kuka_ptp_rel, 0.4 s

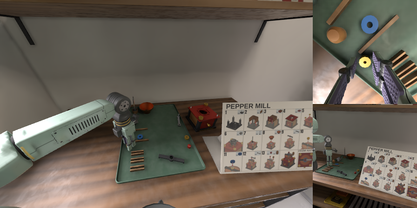R joints -93 108 80 126 70 87 -1, 561 166 32, 0 0 -100, -55 -84 0, 33. Torso joints 608. Base. Camera 244 5 495, 82 5 -57, 6 -100 0

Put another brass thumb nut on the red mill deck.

PTP_REL {A1 0.12, A2 -0.31, A3 0.73, A4 0.18, A5 0.66, A6 -0.42, A7 -0.10}
GRIP(17.9)
